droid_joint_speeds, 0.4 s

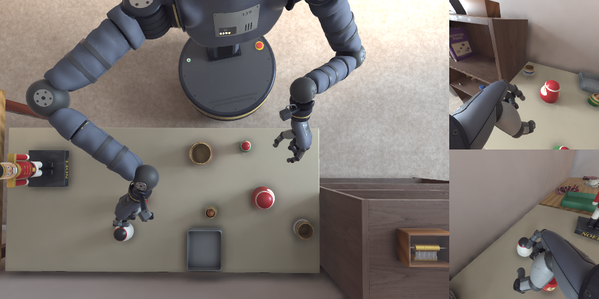R joints 103 60 -120 101 -141 75 -25, 629 -425 111, 62 5 -78, 8 -100 0, 29, tips 16 17 107, 16 77 108, 6 43 74, -10 41 66, -21 39 60. L joints 29 30 -40 134 11 -91 96, 498 83 110, 33 -54 -77, -87 -50 -2, 32, tips 15 -15 124, 15 -79 125, 6 -43 74, -10 -40 66, -21 -39 60. Torso joints 602. Base. Camera 483 -102 1088, -3 0 -100, 20 98 -1

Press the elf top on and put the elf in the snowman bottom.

[0.00, 0.00, 0.00, 0.00, 0.00, 0.00, 0.00, 0.70, 0.000, 0.000, 0.000, 0.000, 0.000, 0.000, 0.000, 0.000, 0.000, 0.000, 0.000, 0.000, 0.000, 0.000, 0.000, -0.14, -0.37, -0.55, 0.13, -0.68, -0.33, 0.30, 0.67, 0.000, 0.000, 0.000, 0.000, 0.000, 0.000, 0.000, 0.000, 0.000, 0.000, 0.000, 0.000, 0.000, 0.000, 0.000, 0.001, 0.000, 0.000, 0.000]
